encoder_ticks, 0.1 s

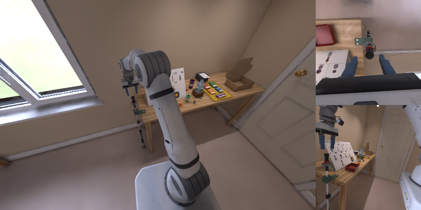R joints -16 36 79 0 64 8, 652 174 244, 1 0 -100, -14 99 0, 55. Torso joints 466. Camera 2 131 749, 68 -16 -71, -23 -97 0
1862,2453,2952,2049,2781,2140,55,466

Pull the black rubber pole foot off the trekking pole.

1861,2473,2957,2050,2756,2141,41,466
